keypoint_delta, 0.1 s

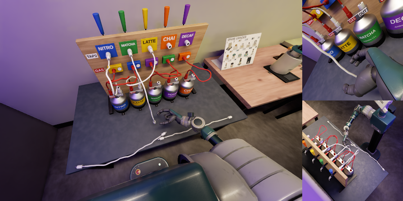R 55 600 266, -93 31 -19, -15 15 98, 56, tips 15 11 124, 24 82 126, 6 82 125, -10 40 66, -22 39 59. Base. Head -16 56. Camera 721, 0 83 56, 100 0 0

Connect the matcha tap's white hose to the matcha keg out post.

R512539486494526526509506538t500500500i500500500m500500500r500501500l501500499 B500500500
